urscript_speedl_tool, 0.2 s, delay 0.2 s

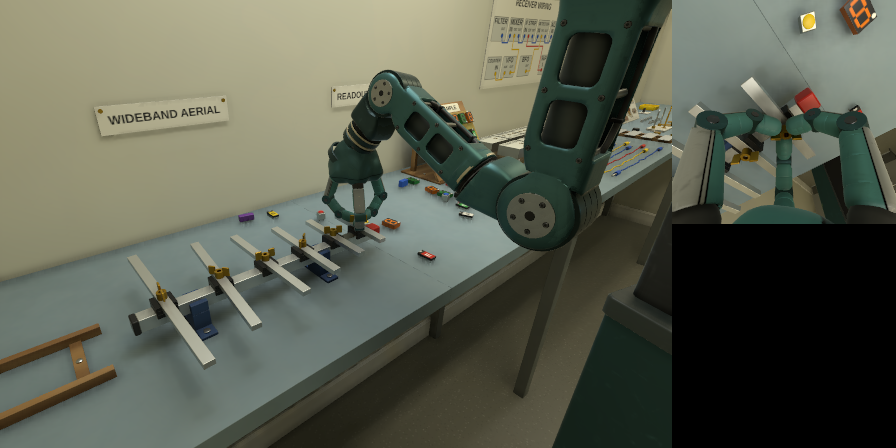R 40 304 628, 6 100 3, 89 -4 -46, 10, tips 0 -12 134, 10 6 136, -14 8 136. Base. Camera 368, 0 44 90, 100 0 0

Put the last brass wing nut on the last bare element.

speedl(in_tool([0.000, 0.000, 0.000, 0.00, 0.00, 0.00]), a=5)
rq_move(196)
set_thumb([0.000, -0.039, 0.003])
set_index([0.053, 0.032, 0.008])
set_middle([-0.046, 0.025, 0.005])
set_base([0.000, 0.000, 0.00])
